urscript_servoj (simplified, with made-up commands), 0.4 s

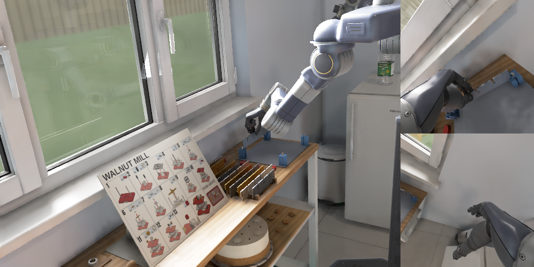R joints 75 84 -49 101 77 -96 18, 460 -374 422, 0 0 -100, 100 0 0, 96, tips 15 -12 123, 21 106 124, 4 106 125, -13 107 122, -28 104 102. L joints 3 44 -60 68 -3 -78 69, 592 27 86, 7 6 -100, -96 -27 -9, 0, tips 15 -40 124, 24 -53 126, 6 -54 125, -10 -43 56, -22 -42 51. Torso joints 617. Base. Camera -590 1290 706, 74 -59 -33, -65 -75 -10
right: servoj([1.3010, 1.4716, -0.8621, 1.7546, 1.3461, -1.6789, 0.3220])
right: rq_move(0)
right: set_thumb([0.015, -0.012, 0.123])
right: set_index([0.021, 0.106, 0.124])
right: set_middle([0.004, 0.106, 0.125])
right: set_ring([-0.013, 0.107, 0.122])
right: set_little([-0.028, 0.104, 0.102])
left: servoj([0.0529, 0.7678, -1.0502, 1.1815, -0.0453, -1.3596, 1.2053])
left: rq_move(255)
left: set_thumb([0.015, -0.040, 0.124])
left: set_index([0.024, -0.053, 0.126])
left: set_middle([0.006, -0.054, 0.125])
left: set_ring([-0.010, -0.043, 0.056])
left: set_little([-0.022, -0.042, 0.051])
set_torso([0.617])
set_base([0.000, 0.000, 0.0000])

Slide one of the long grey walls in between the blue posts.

left: servoj([0.0578, 0.7604, -1.0539, 1.1818, -0.0527, -1.3450, 1.2050])
left: set_thumb([0.016, -0.049, 0.121])
left: set_index([0.022, -0.047, 0.123])
left: set_middle([0.006, -0.051, 0.123])
left: set_ring([-0.011, -0.042, 0.056])
left: set_little([-0.021, -0.041, 0.052])
